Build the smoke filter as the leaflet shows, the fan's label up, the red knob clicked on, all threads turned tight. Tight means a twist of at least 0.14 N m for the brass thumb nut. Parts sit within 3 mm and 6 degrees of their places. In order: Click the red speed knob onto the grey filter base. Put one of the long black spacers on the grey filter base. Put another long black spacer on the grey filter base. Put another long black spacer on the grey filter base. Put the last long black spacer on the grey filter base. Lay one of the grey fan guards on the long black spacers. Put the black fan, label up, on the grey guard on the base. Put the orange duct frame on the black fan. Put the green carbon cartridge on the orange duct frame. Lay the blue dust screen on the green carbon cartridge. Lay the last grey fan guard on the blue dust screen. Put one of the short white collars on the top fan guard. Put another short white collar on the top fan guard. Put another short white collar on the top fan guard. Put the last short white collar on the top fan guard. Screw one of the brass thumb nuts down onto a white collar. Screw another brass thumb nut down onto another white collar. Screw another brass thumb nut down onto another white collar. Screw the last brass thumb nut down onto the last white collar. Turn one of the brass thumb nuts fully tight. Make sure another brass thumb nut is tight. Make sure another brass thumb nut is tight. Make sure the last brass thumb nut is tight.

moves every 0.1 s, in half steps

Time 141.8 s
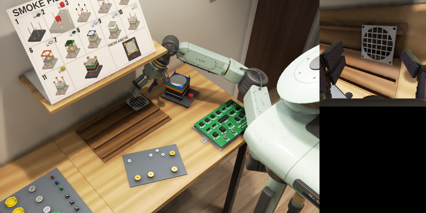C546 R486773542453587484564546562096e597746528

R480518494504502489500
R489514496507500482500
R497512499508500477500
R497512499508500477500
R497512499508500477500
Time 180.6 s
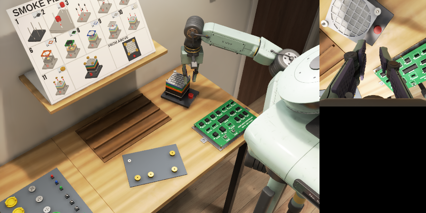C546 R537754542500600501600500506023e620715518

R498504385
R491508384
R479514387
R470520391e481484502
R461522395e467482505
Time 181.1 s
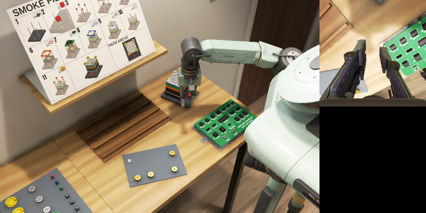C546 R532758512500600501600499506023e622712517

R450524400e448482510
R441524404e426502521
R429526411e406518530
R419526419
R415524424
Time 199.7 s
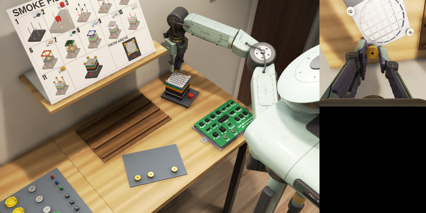C546 R522760569499600498417498445020e598710521

R500500500500618500500
R498500501500614500500e502498499
R498500501500614500500e503506503
R498500501500614500500
R500500500500616500500e503502501
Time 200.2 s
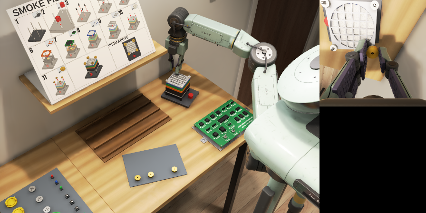C546 R522760569498600500416499555020e599710521

R500500500500614500500e501506502
R500500500500616500500
R498500501500616500500
R498500501500606500500
R498500501500568500500
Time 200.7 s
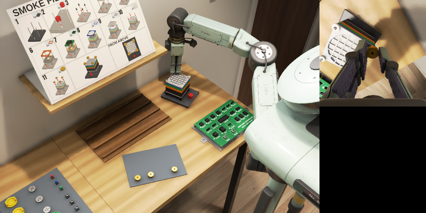C546 R522760569500600502502498600020e598708520

R498500501500528500500
hold
hold
R497500499500454500510
R497502499500406500507
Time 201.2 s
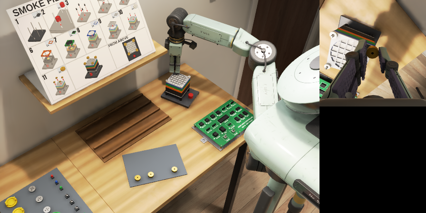C546 R522760569500600502504498600021e598708520

R498502501500384500500
R501500502502384499500
R500500500501384497500
R499500498501386497500
R500500500499388498500
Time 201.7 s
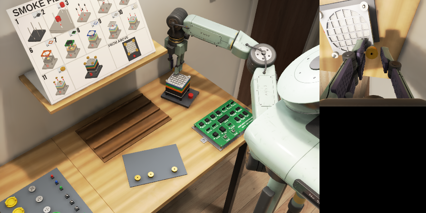C546 R522760569500600502416499554027e598712522

R502500499500384500500
R500500500502386499500
R499500498501384497500
R500500500501386497500
R500502500499386498500
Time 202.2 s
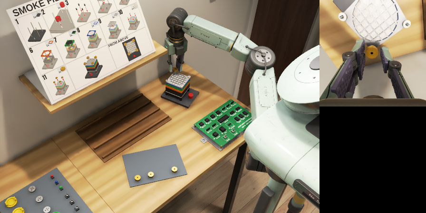C546 R522760569500600501407500464027e598716523

R502502499499388498500
R500500500500384500500
R500498500500386500500
R500500500500384500500
R500502500500386500500
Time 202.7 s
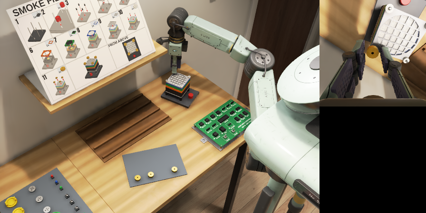C546 R522760569499600501483500401027e598720524

R500500500502386499500
R500500500501386497500
R500500500501384497500
R500502500500384500500e502494499
R503500501500386500500
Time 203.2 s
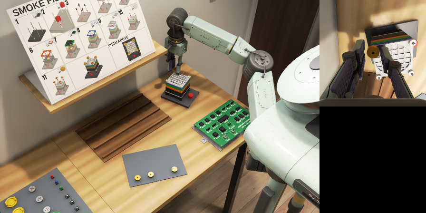C546 R522761569500600500582501443027e598721525

R501498502500384500500
R498502501499388498500
R498502501500384500500
R500500500500388500500
R503498501500402500500
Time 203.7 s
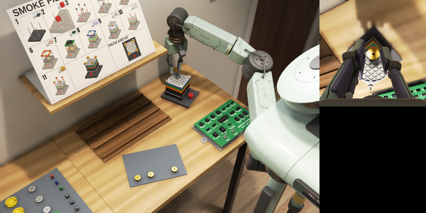C546 R522761569500600500591500541027e597723525

R500500500500428500487
R500500500500484500500
R500500500500538500500
R500500500500580500500
R500500500500600500500
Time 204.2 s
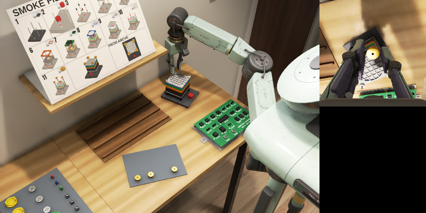C546 R522760569500600500587500550027e597723525

R500500500500608500500
R500500500500604500500
R499500498500606500500
R499500498500608500500
R499500498500608500492
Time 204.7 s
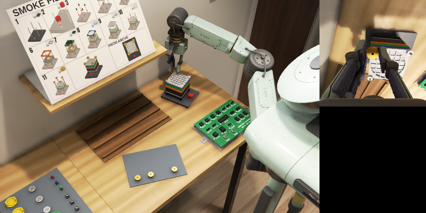C546 R522761569500600500586500449020e598720525

R497500499500608500500
R497500499500606500504
R498500501500608500500
R498500501500606500500
R498500501501608502500
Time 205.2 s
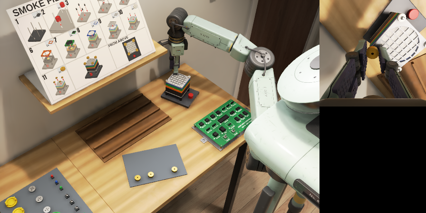C546 R522761569500600500507500400020e598717524

R498500501501608502500
R498500501500608500500
R498500501500606500500
R498500501500608500500
R498500501500608500500
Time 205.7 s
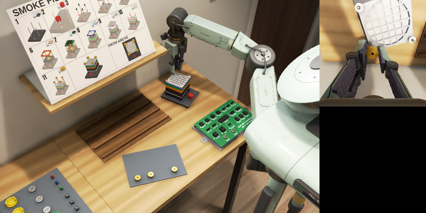C546 R522761569500600500422500438020e598714522

R498500501500608500500
R498500501500606500500
R498500501500606500500
R498500501500608500500
R498500501500610500500e500502500
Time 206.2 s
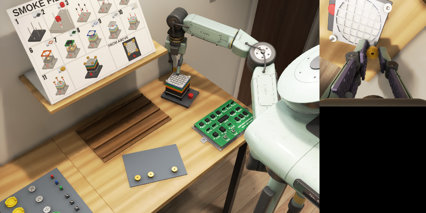C546 R522761569500600500405500530020e597709521

R498500501500606500500
R498500501500608500500
R498500501500608500500e499504503
R498500501500608500500
R500500500500606500500
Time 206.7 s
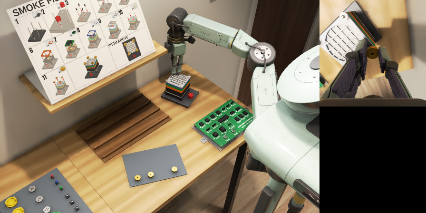C546 R522761569500600500470500596020e598710521

R500500500500600500500
R498500501500566500500
hold
hold
hold
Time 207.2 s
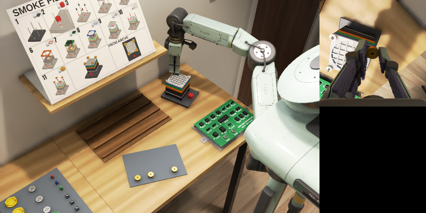C546 R522761569500600500518500598020e597707520

R498500501500454500510
R498500501500406500507
R498500501500386500500
R501500502500386500500
R502500499500386500500
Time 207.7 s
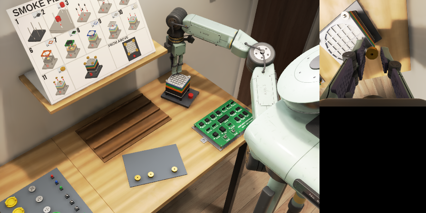C546 R522761569500600500447500585027e597711521

R502500499500386500500
R500500500500386500500
R500500500500384500500
R499500498500384500500
R499502498500384500500
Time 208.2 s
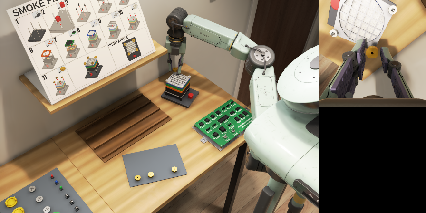C546 R522761569500600500400500508027e598715523

R500500500500384500500
R500500500500384500500
R500500500500386500500
R500502500500384500500
R500500500500384500500
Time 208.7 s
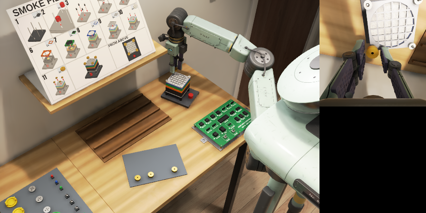C546 R522761569500600500442500418027e598719524

R500500500500382500500
R500500500500384500500
R500500500500386500500
R502500499500386500500
R502500499500384500500e502498499
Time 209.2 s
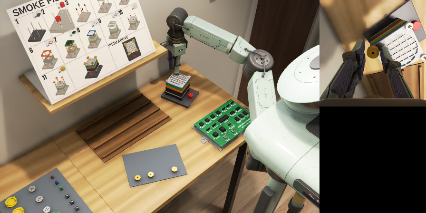C546 R522761569500600500551500414027e598721525

R500500500500384500500
R501500502500384500500
R501502502500386500500
R500500500500386500500
R500498500500384500500
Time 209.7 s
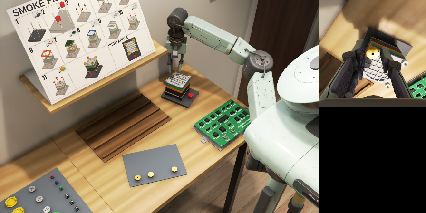C546 R522761569500600500600500490027e598723525

R500500500500386500500
R500502500500402500500
R498500501500428500488
R498500501500484500500
R500500500500540500500
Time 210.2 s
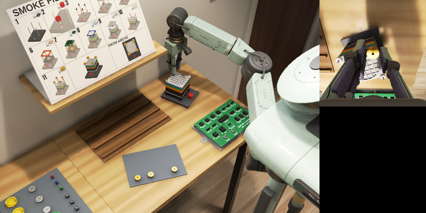C546 R522761569500600500575500566024e597724526

R500500500500580500500e505470491
R500500500500600500500
R500500500500606500493
R499500498500608500504
R499500498500608500500
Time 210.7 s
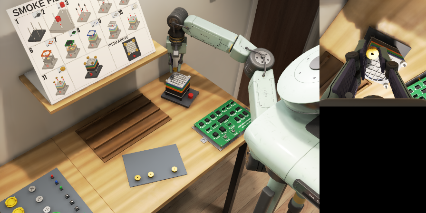C546 R522761569500600500599500484020e598719524

R497500499500606500500
R497500499500608500500e499480494
R497500499500608500500
R497500499500606500500e499494498
R497500499500608500500
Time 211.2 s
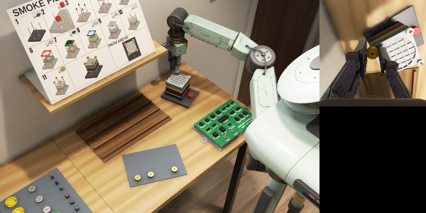C546 R522761569500600500543500410020e598715523

R496500500500606500500
R496500502500608500500
R496500502501608502500
R496500502501608502500
R496500502501608502500
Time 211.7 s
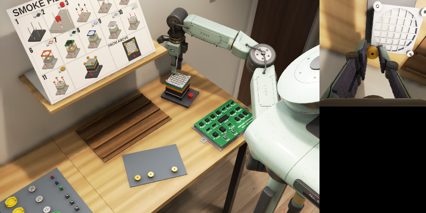C546 R522761569500600500459500409020e598712522

R496500502500610500500
R496500502500608500500
R497500503500606500500e498492496
R499500503500608500500e501506502
R499500503502606499500e502510504
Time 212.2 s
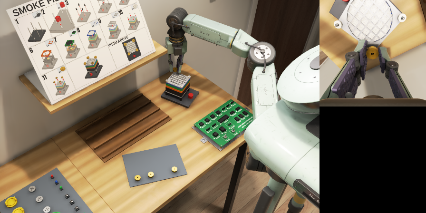C546 R522761569500600499401500483020e597710521

R499500503502606499500
R499500503500610500500
R499500503500608500500e500502500
R499500503500606500500
R499500503500608500500
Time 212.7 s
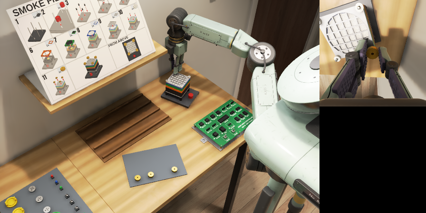C546 R522761569500600500437500577020e597710521

R501500502500610500500e499488494
R501500502502608499500
R501500502500598500500
R500500500500566500500
hold
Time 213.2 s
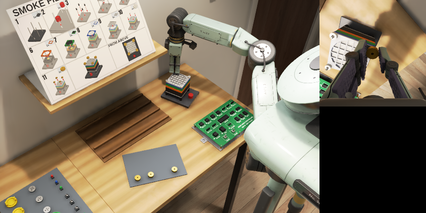C546 R522761569500600500517500599020e597706519

hold
hold
R500500500500454500510
R500500500500408500507
R500500500500386500500
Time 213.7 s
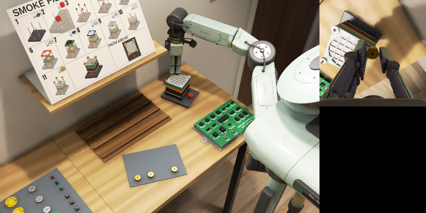C546 R522761569500600500487500599026e597707520

R498500501502386499500
R500500500502384499500
R500500500500384500500
R500500500500384500500
R499500498500382500500
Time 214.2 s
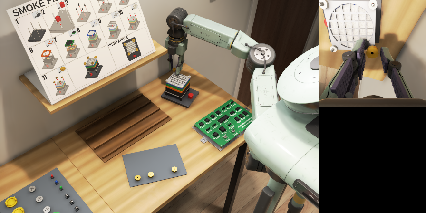C546 R522761569500600500408500539027e598712522

R500502500500386500500
R500500500500386500500
R500500500500386500500
R499500498500384500500
R500502500500386500500
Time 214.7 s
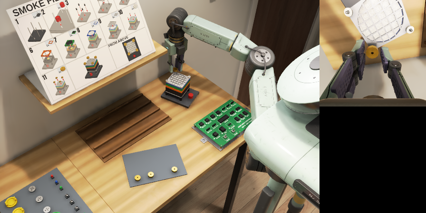C546 R522761569500600500419500441027e598716523

R500500500500382500500
R500500500500384500500
R500500500500386500500
R500500500500386500500
R500502500500384500500
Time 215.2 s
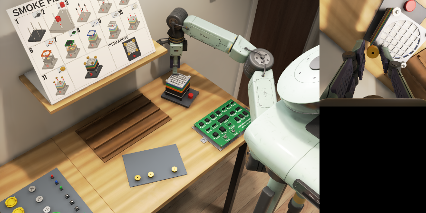C546 R522761569500600500499500400027e598720524

R502500499500382500500
R502500499500384500500
R501500502500386500500
R498500501500386500500e501492497
R500500500500386500500
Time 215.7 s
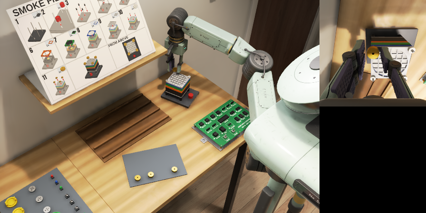C546 R522761569500600500587500450027e597721525

R502498499500386500500
R501502502500384500500
R498502501500390500500
R500500500500404500500
R500498500500430500488
